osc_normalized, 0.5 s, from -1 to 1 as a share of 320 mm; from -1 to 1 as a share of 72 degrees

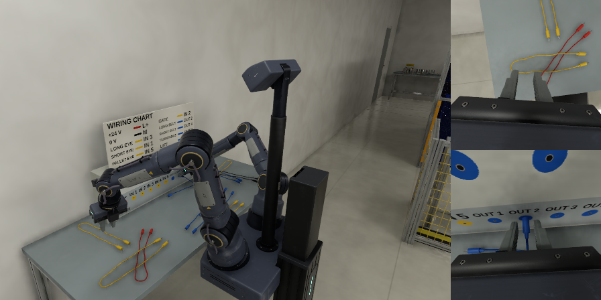R 717 -297 89, 73 0 -69, 0 -100 0, 26. L 408 407 253, 37 -7 -93, -21 -98 0, 26. Base. Camera -421 873 890, 53 -76 -37, -81 -58 2

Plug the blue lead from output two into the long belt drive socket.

[-0.175, 0.034, 0.083, -0.001, -0.001, -0.066, 0.52, -0.001, 0.000, 0.001, 0.000, 0.000, 0.000, 0.53, 0.000, 0.000, 0.000]
